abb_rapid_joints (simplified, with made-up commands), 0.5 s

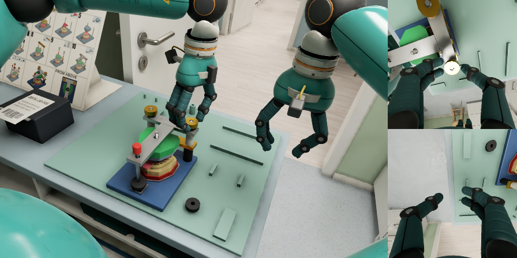R joints 123 80 -59 105 114 -111 -29, 453 -238 159, 0 1 -100, 1 100 1, 35, tips 0 -26 145, 12 26 147, -12 25 147. L joints 149 36 -91 79 -55 91 51, 470 -47 136, -3 1 -100, 93 -36 -3, 33, tips 0 25 145, 12 -25 146, -12 -24 147. Torso joints 371. Base. Camera 24 -224 467, 75 29 -60, 41 -91 8
T_ROB_R: MoveAbsJ [123.4,79.6,-59.3,105.2,114.2,-111.0,-28.9], v10, fine, tool0;
T_ROB_R: g_MoveTo 34.9;
T_ROB_R: Set_thumb [0.0,-26.5,145.5];
T_ROB_R: Set_index [11.5,25.8,147.0];
T_ROB_R: Set_middle [-11.5,25.2,146.8];
T_ROB_L: MoveAbsJ [148.8,36.4,-91.3,79.4,-54.9,90.5,51.1], v10, fine, tool0;
T_ROB_L: g_MoveTo 32.9;
T_ROB_L: Set_thumb [0.0,25.5,145.4];
T_ROB_L: Set_index [11.5,-24.6,146.3];
T_ROB_L: Set_middle [-11.5,-24.4,146.7];
Set_torso [371.2];
Set_base [0.0,0.0,0.0];

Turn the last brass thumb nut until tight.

T_ROB_R: Set_thumb [0.0,-26.3,145.8];
T_ROB_R: Set_index [11.5,25.9,147.0];
T_ROB_R: Set_middle [-11.5,24.2,146.0];
T_ROB_L: MoveAbsJ [155.5,37.1,-101.8,81.3,-47.2,83.0,109.7], v100, fine, tool0;
T_ROB_L: g_MoveTo 33.1;
T_ROB_L: Set_thumb [0.0,25.0,145.1];
T_ROB_L: Set_index [11.5,-24.0,146.3];
T_ROB_L: Set_middle [-11.5,-24.7,146.7];
Set_base [-0.1,0.1,0.0];
